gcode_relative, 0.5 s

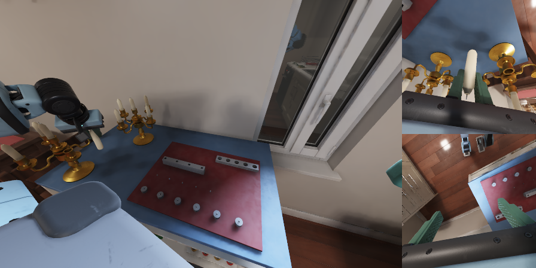R 335 -147 479, 0 0 -100, 0 100 0, 110. L 319 610 276, 24 41 -88, -81 58 5, 20. Base. Head 30 36. Camera 166 44 586, 70 40 -59, 50 -87 0

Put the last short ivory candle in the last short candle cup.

T2 G91 G1 X-62.3 Y91.9 Z9.7 A2.3 B-3.4 C11.2 S0.3
